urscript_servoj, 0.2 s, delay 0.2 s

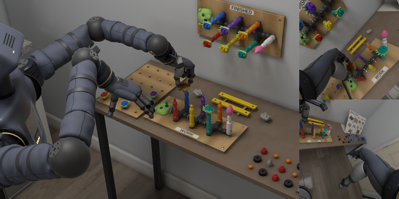R joints 125 36 -81 117 92 -97 81, 433 -88 324, 0 0 -100, 100 0 0, 96, tips 15 -12 123, 21 106 124, 4 106 125, -13 107 122, -28 104 102. L joints 102 43 -92 92 65 -90 80, 626 249 171, -3 -3 -100, -84 -53 4, 13, tips 15 -28 124, 16 -66 125, 7 -45 63, -10 -43 56, -22 -41 51. Torso joints 584. Base. Camera 485 -1261 1205, 1 81 -58, 100 -5 -7
servoj([2.1757, 0.6290, -1.4182, 2.0402, 1.5986, -1.7012, 1.4105]) # right
rq_move(0) # right
set_thumb([0.015, -0.012, 0.123]) # right
set_index([0.021, 0.106, 0.124]) # right
set_middle([0.004, 0.106, 0.125]) # right
set_ring([-0.013, 0.107, 0.122]) # right
set_little([-0.028, 0.104, 0.102]) # right
servoj([1.7758, 0.7433, -1.6036, 1.6046, 1.1282, -1.5681, 1.4020]) # left
rq_move(221) # left
set_thumb([0.015, -0.028, 0.124]) # left
set_index([0.016, -0.066, 0.125]) # left
set_middle([0.007, -0.045, 0.063]) # left
set_ring([-0.010, -0.043, 0.056]) # left
set_little([-0.022, -0.041, 0.051]) # left
set_torso([0.584])
set_base([0.000, 0.000, 0.0000])

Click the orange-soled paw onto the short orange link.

servoj([2.1759, 0.6283, -1.4178, 2.0395, 1.5996, -1.7011, 1.4108]) # right
servoj([1.7520, 0.3892, -1.6406, 1.0746, 1.1272, -1.5639, 1.4203]) # left
rq_move(255) # left
set_thumb([0.016, -0.044, 0.120]) # left
set_index([0.018, -0.050, 0.120]) # left
set_middle([0.007, -0.044, 0.064]) # left
set_little([-0.021, -0.041, 0.052]) # left
set_base([0.000, 0.000, -0.0002])
